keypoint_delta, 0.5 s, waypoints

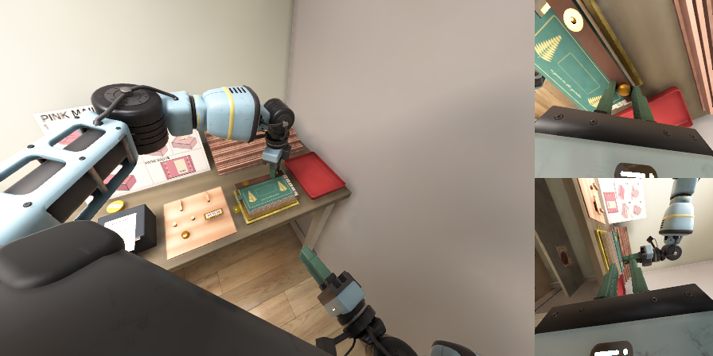R 89 425 151, -56 1 83, -1 -100 0, 22. L 27 439 440, 0 100 0, 36 0 93, 29. Base. Head 22 47. Camera 515, 0 73 68, 100 0 0

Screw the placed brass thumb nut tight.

R500500500 L500500500492499472509499528 B500500500 E499500
